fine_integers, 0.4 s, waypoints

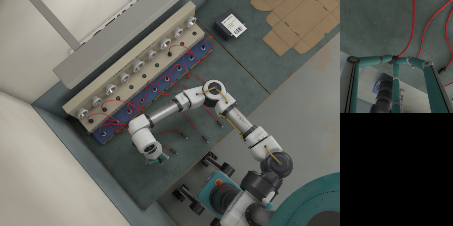R 449 69 71, -26 4 -96, -12 -99 -1, 4, tips 0 -17 197, 1 3 199, -5 2 201. Base. Camera 381 68 1525, 12 -13 -98, -76 -64 0
44863,6875,7051,-30839,1875,4186,407,0,-1668,19700,107,299,19857,-505,206,20053,0,0,0

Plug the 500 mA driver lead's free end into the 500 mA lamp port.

57481,1831,13776,-31086,-1862,-2591,5322,0,1161,18583,-3636,-2158,17337,3805,-2255,17245,0,-3,0
